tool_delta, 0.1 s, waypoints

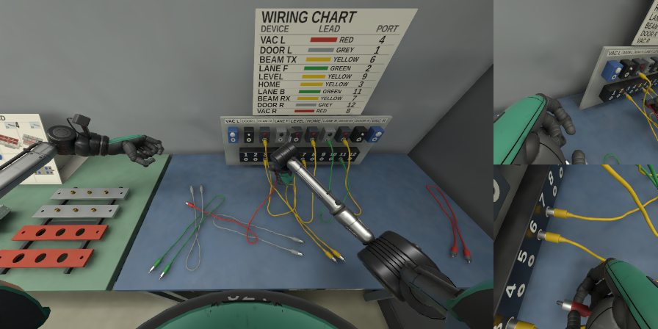R 119 523 460, -43 75 51, 84 54 -8, 2, tips 18 34 106, 19 56 108, 6 45 62, -10 43 56, -22 42 51. L -290 379 392, 73 65 -21, -24 -5 -97, 11, tips 17 -28 106, 17 -66 108, 6 -43 74, -10 -40 66, -22 -39 60. Base. Head 0 45. Camera 595, 0 72 70, 100 0 0

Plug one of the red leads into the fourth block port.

R511502513500501499498t502518489i504482488m500500500r500499500l500500500 L501500500500500500501t500501500i500500500m500500500r500500500l500500500 B500500500 E500499
